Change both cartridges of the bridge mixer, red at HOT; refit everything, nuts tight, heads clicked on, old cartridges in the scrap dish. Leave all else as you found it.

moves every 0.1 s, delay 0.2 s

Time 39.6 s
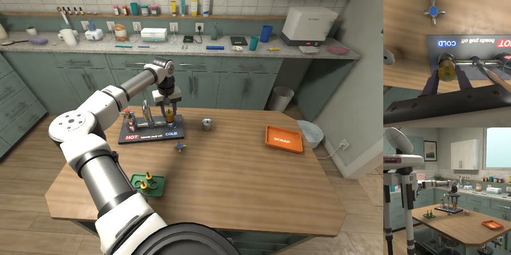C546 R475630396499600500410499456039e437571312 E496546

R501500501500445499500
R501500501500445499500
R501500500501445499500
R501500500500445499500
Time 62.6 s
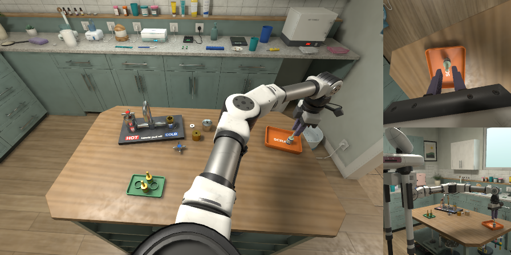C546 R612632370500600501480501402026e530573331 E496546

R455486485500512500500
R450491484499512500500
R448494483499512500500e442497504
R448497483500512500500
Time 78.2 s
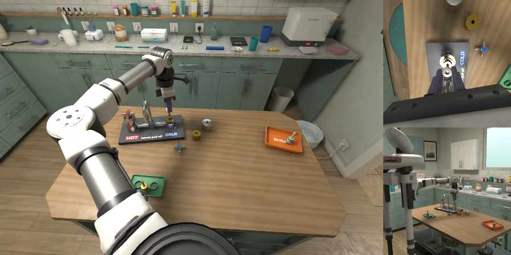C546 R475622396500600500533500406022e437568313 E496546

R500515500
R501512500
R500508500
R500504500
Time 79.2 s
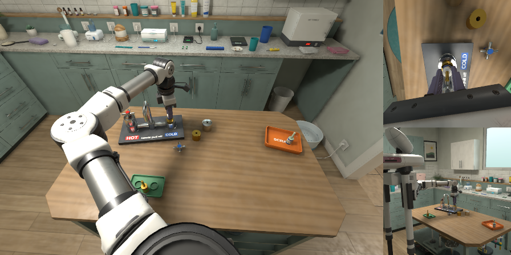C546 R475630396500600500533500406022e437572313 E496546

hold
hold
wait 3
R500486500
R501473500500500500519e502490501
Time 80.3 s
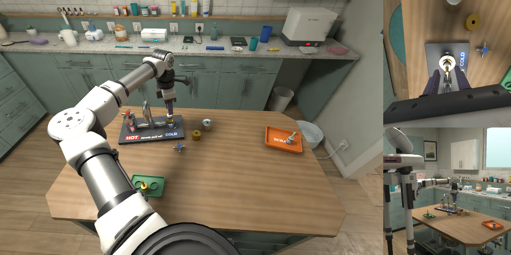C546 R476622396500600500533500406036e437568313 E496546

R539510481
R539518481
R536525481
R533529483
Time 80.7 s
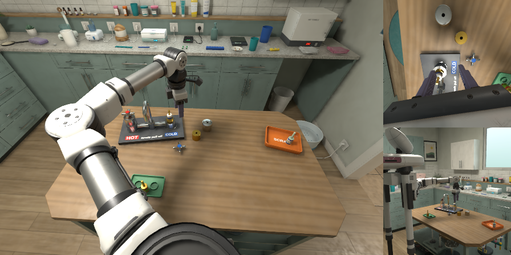C546 R489621389500600500533500406055e438567313 E496546

R526530487
R518528491
R510522495
R504515498
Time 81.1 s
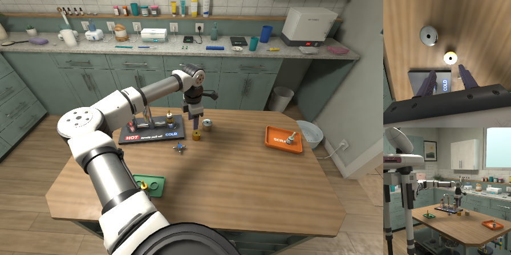C546 R503632382499600500533500406055e440572315 E496546

R501508499
hold
hold
hold
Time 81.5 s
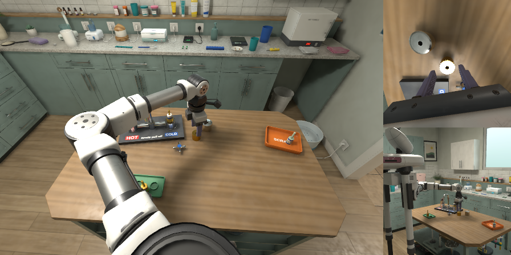C546 R506640380500600500533500406055e440575316 E496546

hold
R500508500
R500516500
R501518500
R501515500
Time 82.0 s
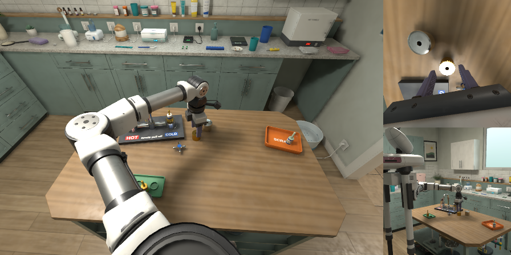C546 R505642380500600500533500406055e440576316 E496546

R500509500
hold
hold
R500500500500500500477
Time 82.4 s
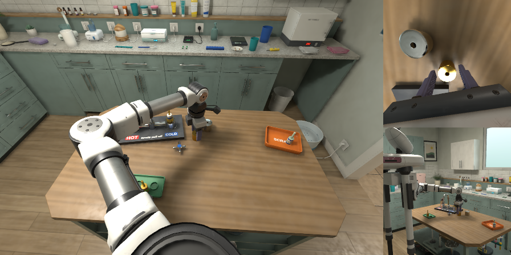C546 R506647380500600500533500406055e441579316 E496546

hold
hold
hold
hold
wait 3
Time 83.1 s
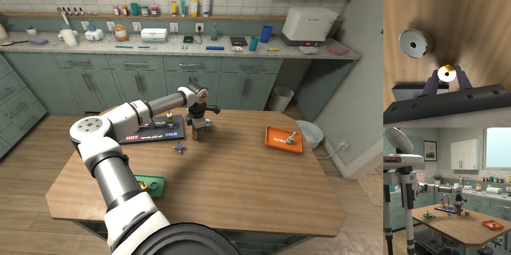C546 R505647380500600500533500406039e441579316 E496546

R500494500
R499486500500500500490e498498499
R496474502500496500500e498492498
R492465504500492500500e497484497
R484459508500490500500
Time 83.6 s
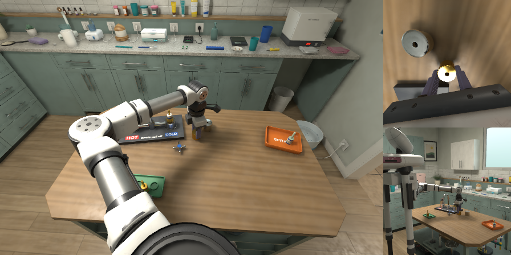C546 R505645380500600500533500406039e440578316 E496546

R477459511500489500500
R471461514500489500500
R468465516500490500500
R465469518500490500500
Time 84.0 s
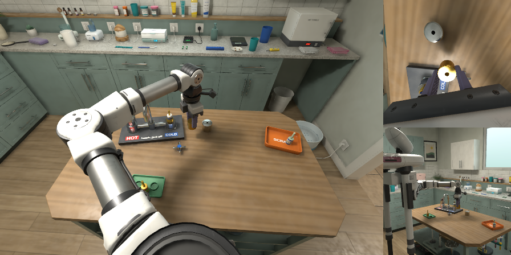C546 R501631383500600500544500410039e439571314 E496546

R463474518500490500500
R465482517500490500500
R470490515500489501500
R480499511500489501500
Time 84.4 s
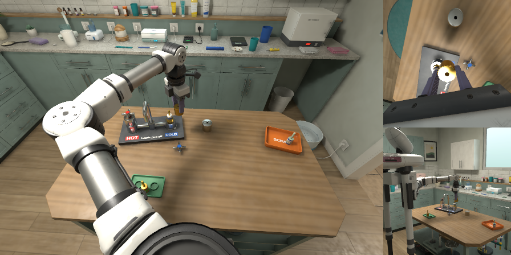C546 R485615391500600500559500419039e437564312 E496546

R489506506500491500500
R496506502500494500500
R498502501
hold
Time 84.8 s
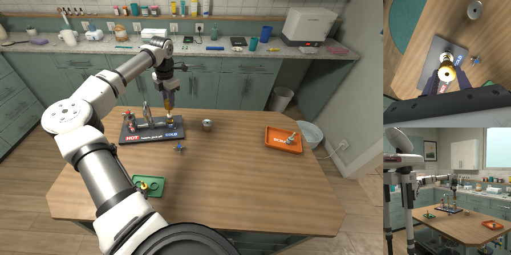C546 R475613396500600500571500429039e438563312 E496546

hold
R501507500
R501514500
R501520500
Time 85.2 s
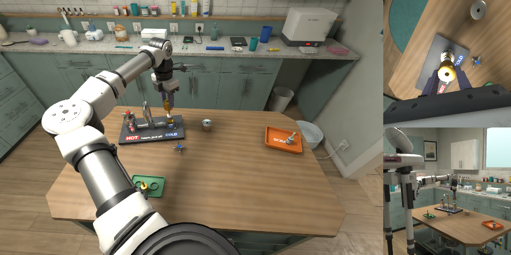C546 R475614396500600500572500431039e438563312 E496546

R500523500
R500523500
R500520499
R500516500
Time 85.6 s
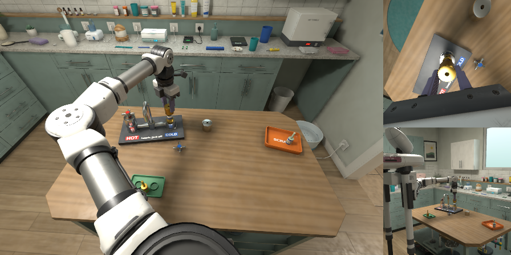C546 R475622396500600500572500431039e437567313 E496546

R500513500
R500510500
R500507500
hold
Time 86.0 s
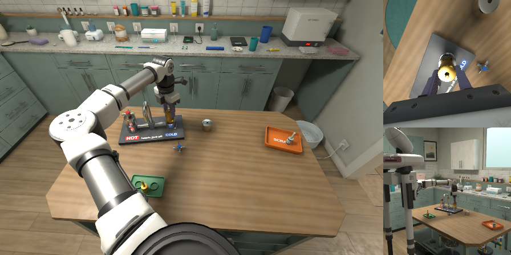C546 R475629396500600500572500431039e437571313 E496546

hold
R500502501501523500500
R500502501501546500500
R501502501501555500500e500506501
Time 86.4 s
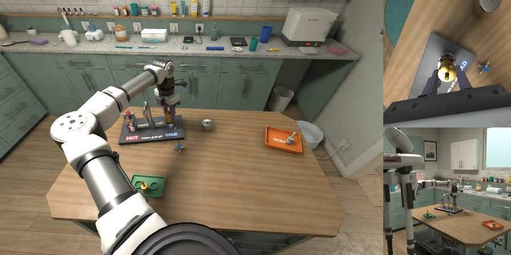C546 R475631396500600500572500431039e437572313 E496546

R501501501501556500500
R501501501501556500500
R501501501501556500500
R501501501502556500500
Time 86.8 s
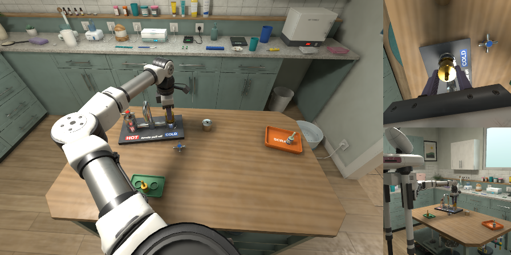C546 R475630396500600499507499400039e437572313 E496546

R501501501502555500500
R501501500502555500500
R501501500502556500500
R501501500501556500500
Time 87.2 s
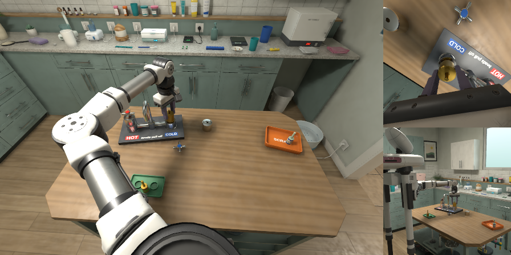C546 R475630396500600499432499427039e437573313 E496546

R500501500501555500500
R500501500501555500500
R500501500501555500500
R500501500500555500500e499506499
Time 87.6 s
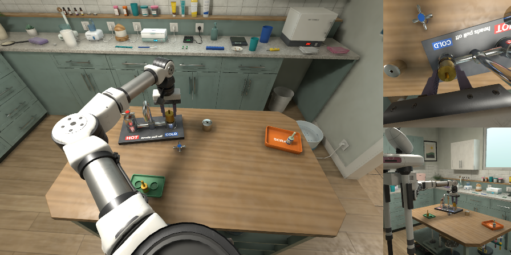C546 R475630396500600500400500501039e437573313 E496546

R500500500500556500500
R500500500501556500500
R500500500501555500500
R500500500501555501500
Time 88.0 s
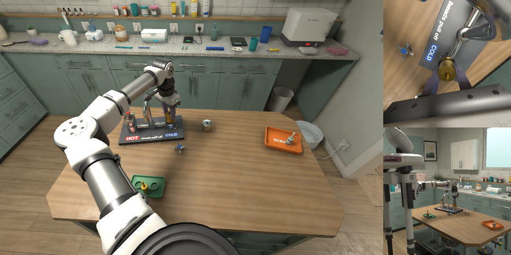C546 R475632396500600500433500574039e436576313 E496546

R500500501501555501500
R500500501501555501500
R500500501502556501500
R499500501502556501500
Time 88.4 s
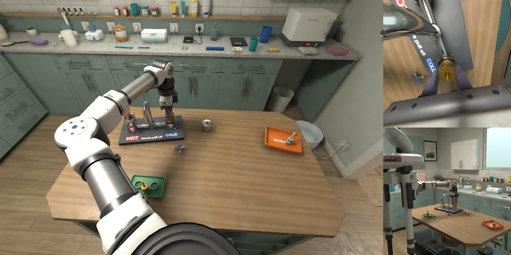C546 R475632396501600499508501600039e437576313 E496546

R500500501502555500500e498504498
R500500501502555500500
R500500501502555500500
R500500501501555500500
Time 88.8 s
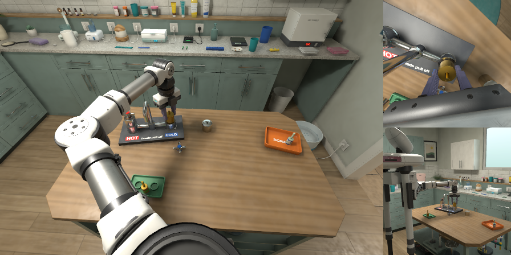C546 R475631396500600499579501562039e437576313 E496546

R500500501501552500510
R500500501501533500500
R500500501501512500500
hold
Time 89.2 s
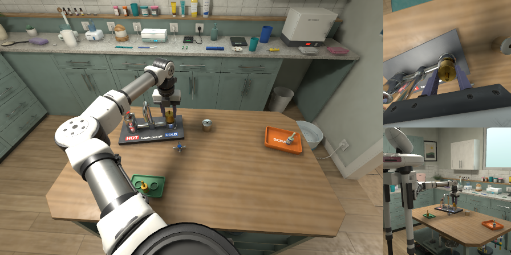C546 R475631396499600499599500486039e437576313 E496546

R500500500500496500500
R500500500500477499500
R500500500500457499500
R500500500500447500500
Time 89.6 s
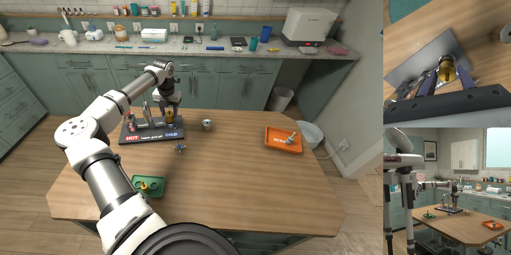C546 R475631396499600500598501478049e437576313 E496546

R500500500500445500500
R500500500500445499500e499503499
R500500500499445499500
R500500500499445499500
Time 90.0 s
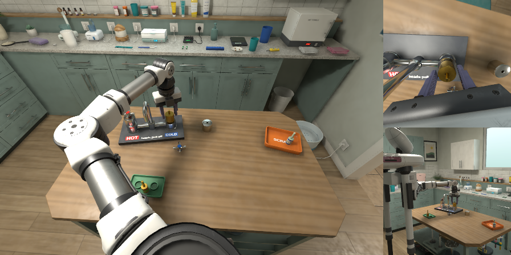C546 R475631396500600500588500547049e436575313 E496546

R500500500500445500500
R500500500500445500500
R500500500500445499500
R500500500500445499500
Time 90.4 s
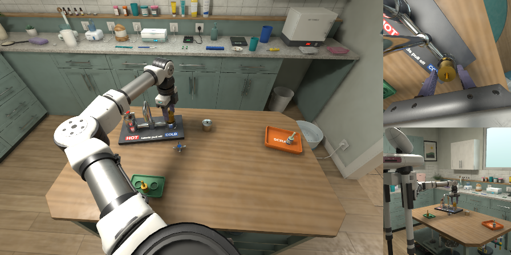C546 R475631396500600500526500597049e436575313 E496546

R500500500499445499500
R500500500499445500500
R500500500500445500500
R500500500500445500500e499503499
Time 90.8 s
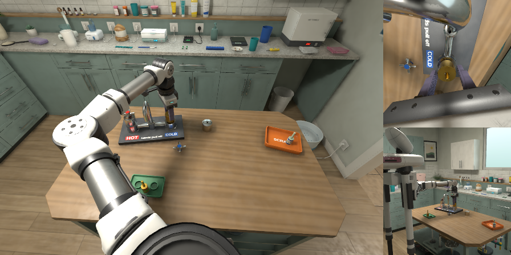C546 R475631396500600500447500585049e436575313 E496546

R500500500500445499500
R500500500500445499500
R500500500500445500500
R500500500499445500500
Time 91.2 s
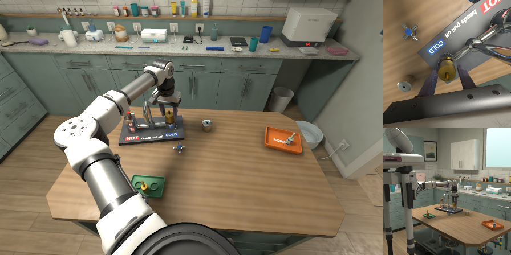C546 R475632396500600500402500519049e436576313 E496546

R500500500499445499500
R500500500500445499500
R500500500500449500500
R500500500500468500500
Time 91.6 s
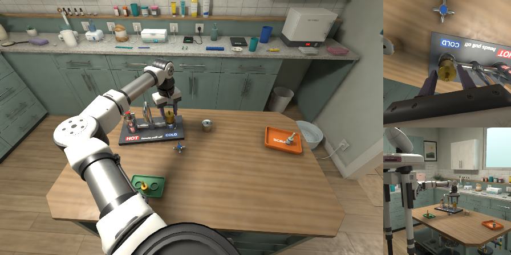C546 R475632396500600500419500441049e436575313 E496546

R500500500500488500500
hold
R500500500500500500483
hold
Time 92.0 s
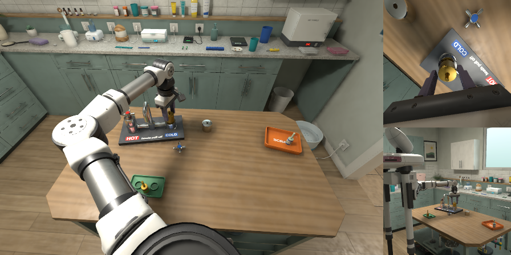C546 R475632396500600500457500410049e436574312 E496546

hold
hold
hold
hold
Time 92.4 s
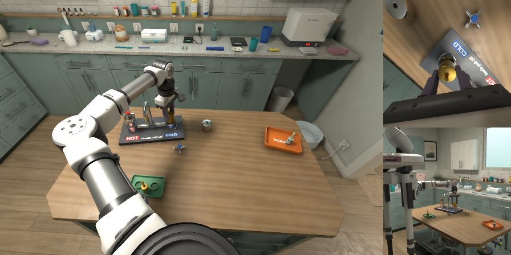C546 R475632396500600500457500410040e436574312 E496546

R500500501500523500500
R500500501500546500490
R500500501500555501500
R500500501501555501500
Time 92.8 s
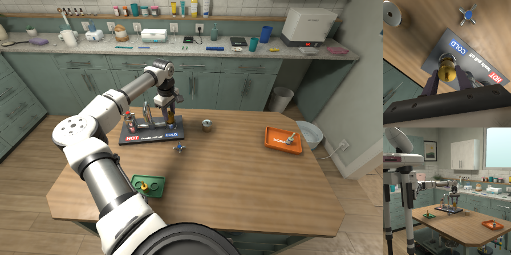C546 R475632396500600500446500416039e436574312 E496546

R500500501501556501500
R500500501501556501500
R500500501501555500500
R500500501501555501500e500504500
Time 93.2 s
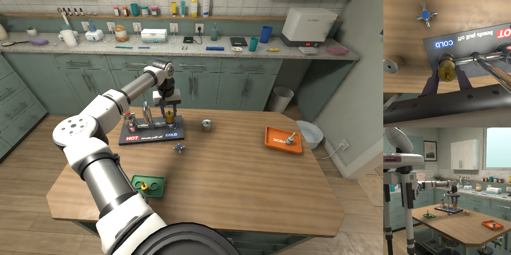C546 R475632396500600500400500492039e436575312 E496546

R500500501501556501500
R500500501501556501500
R500500501501555501500
R500500501501555501500
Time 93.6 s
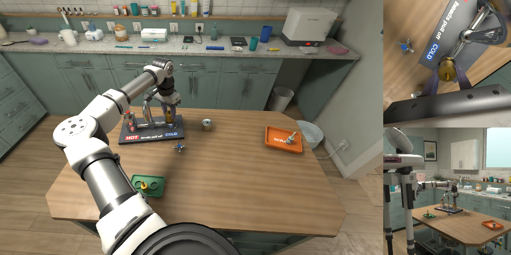C546 R475631396501600500419501559039e436575313 E496546

R500500501501556501500
R500500501502556501500
R500500501502556500500
R500500501502555500500
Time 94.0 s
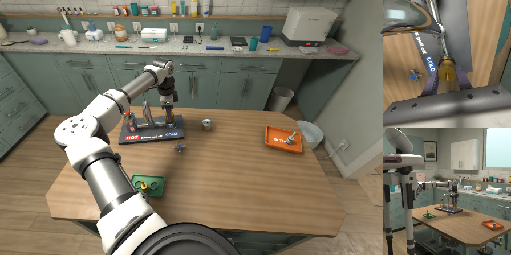C546 R475631396500600499498501600039e437575313 E496546

R500500501502555500500
R500500501501555500500
R500500501501555500500
R500500501501555500500
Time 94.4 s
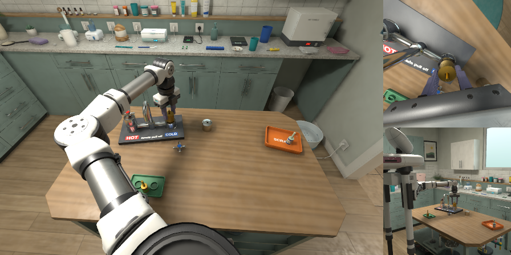C546 R475631396500600499572501569039e437575313 E496546

R500500501501555500500e499504499
R500500501501551500510
R500500501501533500509
hold
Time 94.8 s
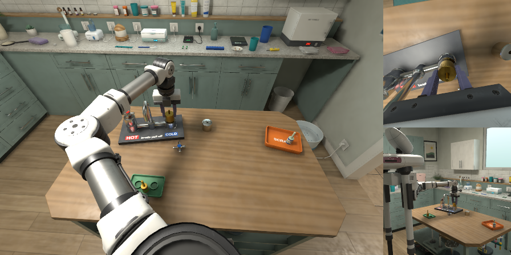C546 R475631396499600499600501495039e437575313 E496546

hold
R500500500501496499500
R500500500500477499500
R500500500500457500500
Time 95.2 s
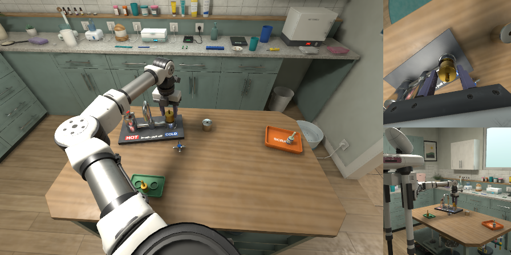C546 R475631396499600500597500477048e437575313 E496546

R500500500500447500500
R500500499500445499500
R500500499499445499500
R500500500499445499500
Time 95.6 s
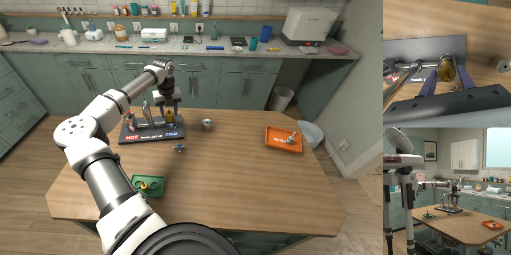C546 R475631396500600500592500538048e436575313 E496546

R500500501500445500500e500503500
R500500500500445500500
R500501500499445499500
R500500500499445499500
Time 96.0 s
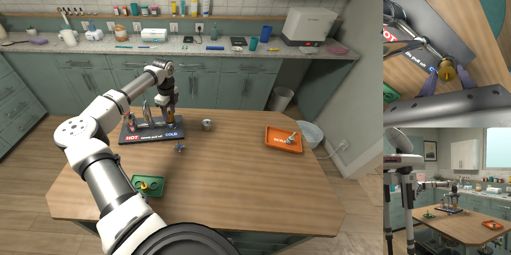C546 R475631396500600500535500594048e436576313 E496546

R500500500500445500500
R500500500500445500500
R500500500500445499500
R500500500500445499500
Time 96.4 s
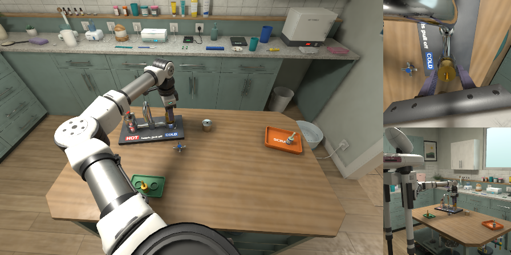C546 R475631396500600500456500590048e436576313 E496546

R500500500500445500500
R500500500499445500500
R500500500499445499500
R500500500500445499500
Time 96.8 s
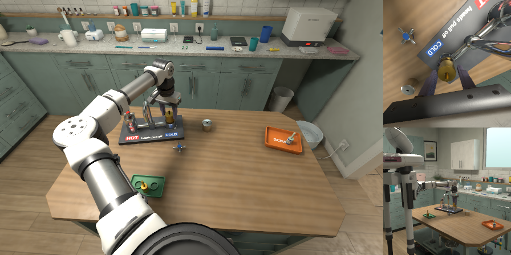C546 R475631396500600500404500529048e436575312 E496546

R500500500500445500500
R500500500500445500500
R500500500500445500500
R500500500499449499500
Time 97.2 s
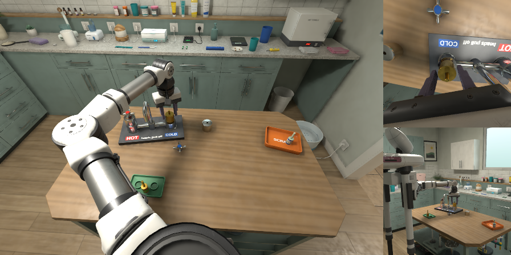C546 R475632396500600500414500450048e436574312 E496546

R500500500499468499500
R500500500500488500500
hold
R500500500500501500483
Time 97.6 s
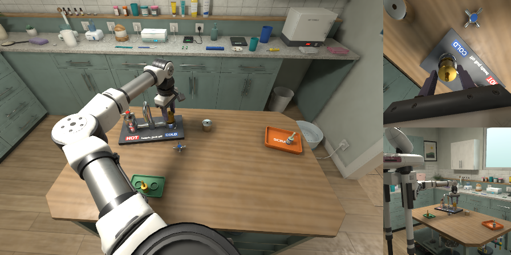C546 R475631396500600500456500410048e436573312 E496546

R500500500500501500500
hold
hold
hold
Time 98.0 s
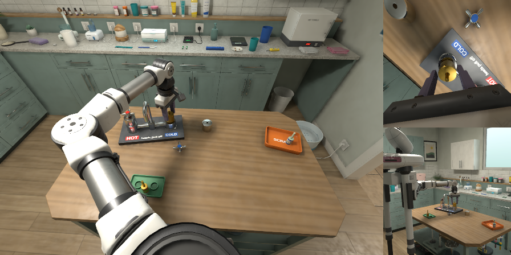C546 R475631396500600500456500410046e436573312 E496546

hold
hold
R500500501500500500490
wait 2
R500500501500523500500e500505500
R500500501501545500500
R500500501501554501500
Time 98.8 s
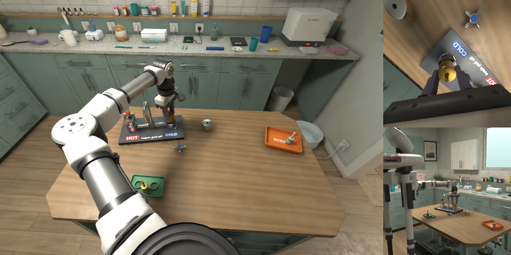C546 R475631396500600500456500410039e436573313 E496546

R500500501501555501500
R500500501501556500500
R500500501501556500500
R500500501501555500500
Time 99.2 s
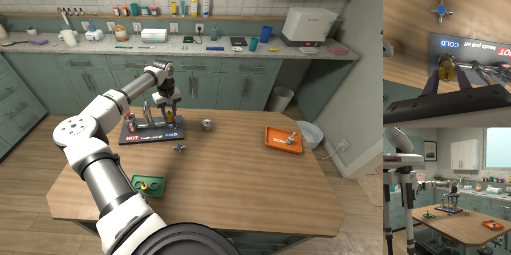C546 R475632396500600500408500462039e436575313 E496546

R500500501501555500500
R500500501501555500500
R500500501502555500500
R500500501502555500500
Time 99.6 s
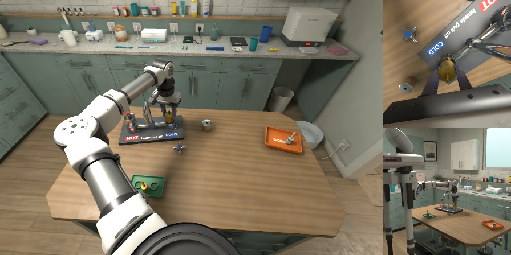C546 R475632396500600499409501542039e437575313 E496546

R500500501501555500500e500504500
R500500501501555501500
R500500501502555501500
R500500501502555500500
